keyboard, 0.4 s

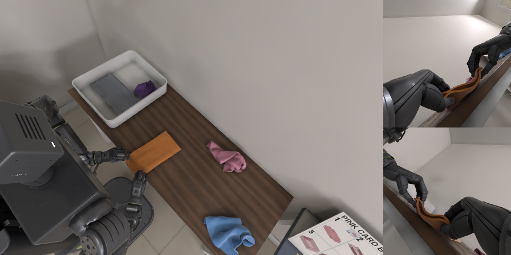R -135 1006 235, 8 54 84, 10 -84 53, 3, tips 13 33 104, 18 50 106, 4 49 105, -11 45 103, -24 46 92. L -208 1005 311, 83 54 10, -53 84 -10, 4, tips 14 -33 104, 17 -50 106, 3 -49 105, -10 -44 103, -23 -46 92. Base. Camera 1828, 11 89 45, 99 -13 0

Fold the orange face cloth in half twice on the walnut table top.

R> d6 r10 w5 k3 e1 j1 x3 L> d6 r9 w6 k2 q1 j2 x4
